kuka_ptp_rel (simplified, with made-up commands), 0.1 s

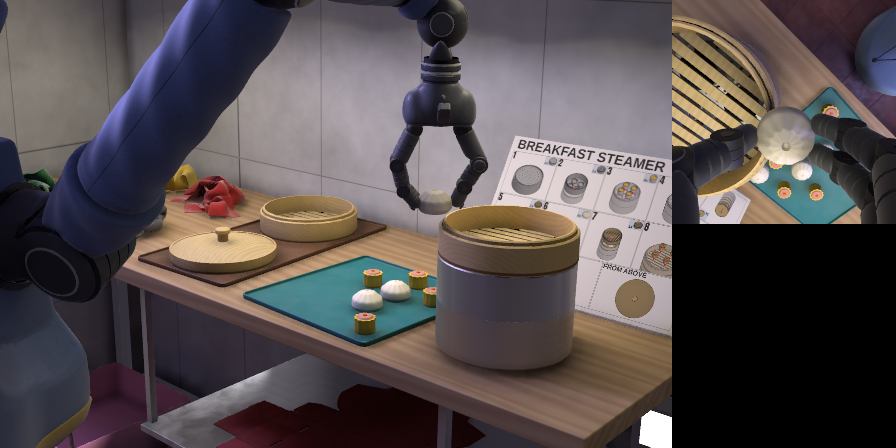R joints 20 139 -17 114 -77 46 -4, 400 -673 1074, 0 1 -100, -30 95 1, 45, tips 0 -34 177, 15 33 178, -15 34 178. Torso joints 435. Base. Camera -1017 -1061 1455, 89 35 -28, 37 -93 0

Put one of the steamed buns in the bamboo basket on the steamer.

PTP_REL {A1 -0.96, A2 1.15, A3 -2.67, A4 -2.09, A5 1.78, A6 0.52, A7 -2.46}
GRIP(30.3)
